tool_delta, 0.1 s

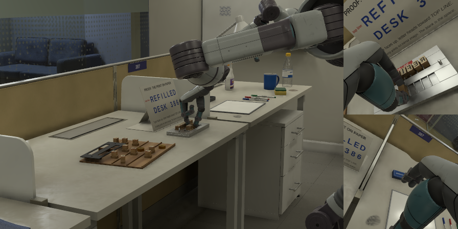R 331 267 2579, 0 100 0, -81 0 59, 119, tips 21 -14 152, 30 130 154, 6 130 155. L 84 513 2298, 1 100 -10, 93 -4 -36, 3, tips 22 -42 153, 24 -75 155, 9 -56 79. Base. Camera 555, 0 20 98, 100 0 0

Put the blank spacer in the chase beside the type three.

R500500500500500500500i500500500m500500500 L498501503502509500497t502486496i502514496m500500500 B500500500
